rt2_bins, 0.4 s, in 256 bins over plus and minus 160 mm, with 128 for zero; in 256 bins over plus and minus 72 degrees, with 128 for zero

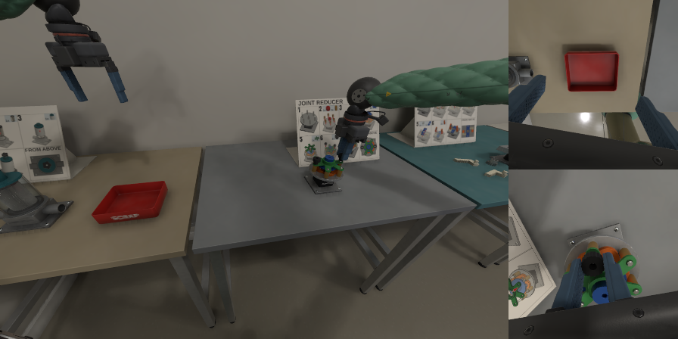R 736 -201 135, 0 0 -100, -96 -28 0, 25. L 554 523 342, 0 1 -100, 11 -99 -1, 110. Base. Camera 145 19 451, 80 15 -58, 19 -98 0

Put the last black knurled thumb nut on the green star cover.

0 128 128 128 128 127 127 163 129 128 128 128 128 128 0 128 128 128
